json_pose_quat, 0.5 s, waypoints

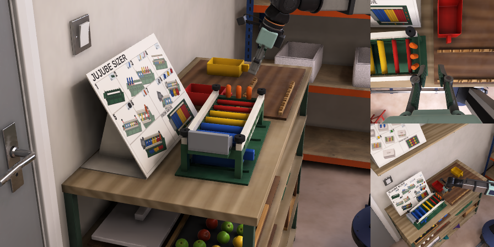R 562 -452 1017, 9 -33 -94, -96 -27 0, 27. Base. Camera 1990 220 1526, -77 -50 -41, -54 84 -1
{"arm": {"position": [0.562, -0.452, 1.017], "rotation": [0.104, 0.785, -0.595, 0.138], "gripper": 0.027}, "base": [0.000, 0.000, 0.000]}

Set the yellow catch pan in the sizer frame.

{"arm": {"position": [0.434, -0.524, 0.995], "rotation": [0.105, 0.789, -0.590, 0.139]}, "base": [0.001, 0.000, 0.000]}
